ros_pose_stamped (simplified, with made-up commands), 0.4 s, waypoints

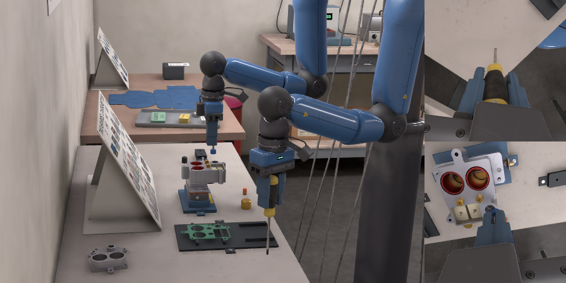R 340 -247 175, 0 0 -100, -32 -95 0, 4. L 420 216 177, 0 0 -100, -98 -20 0, 29. Base. Camera 1160 1408 746, -42 -86 -30, -90 44 2
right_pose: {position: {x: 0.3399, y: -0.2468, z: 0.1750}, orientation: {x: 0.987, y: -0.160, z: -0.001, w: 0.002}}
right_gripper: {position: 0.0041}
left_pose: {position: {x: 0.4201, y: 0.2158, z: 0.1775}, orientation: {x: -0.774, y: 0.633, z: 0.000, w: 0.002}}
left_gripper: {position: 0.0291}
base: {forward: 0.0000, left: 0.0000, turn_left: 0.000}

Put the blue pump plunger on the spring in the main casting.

right_pose: {position: {x: 0.3387, y: -0.2359, z: 0.1676}, orientation: {x: 0.987, y: -0.160, z: -0.002, w: -0.001}}
right_gripper: {position: 0.0002}
left_pose: {position: {x: 0.4203, y: 0.2157, z: 0.1776}, orientation: {x: -0.774, y: 0.633, z: 0.000, w: 0.002}}
left_gripper: {position: 0.0000}
base: {forward: 0.0000, left: 0.0001, turn_left: 0.000}
